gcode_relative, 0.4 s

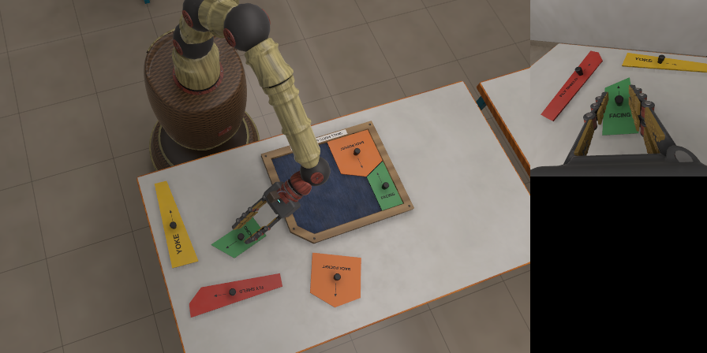R 633 -197 57, 0 -81 -59, -100 0 -1, 42. Base. Camera 896 -401 1346, -27 25 -93, 57 82 6

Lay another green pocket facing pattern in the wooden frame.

G91 G1 X-0.2 Y-8.8 Z-14.7 A-0.3 B-0.1 C-0.1 S30.0
